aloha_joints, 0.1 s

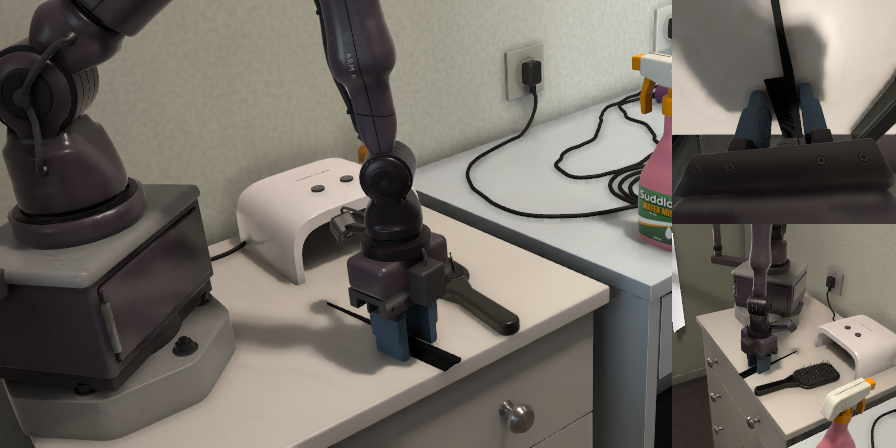R joints -18 49 -1 125 8 6 37, 293 87 773, 0 0 -100, 47 88 0, 31. Camera 509 -581 1216, -35 85 -40, 94 33 -13
[-0.308, 0.859, -0.020, 2.173, 0.137, 0.109, 0.650, 0.33]

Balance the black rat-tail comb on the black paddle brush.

[-0.307, 0.859, -0.020, 2.173, 0.136, 0.109, 0.649, 0.29]
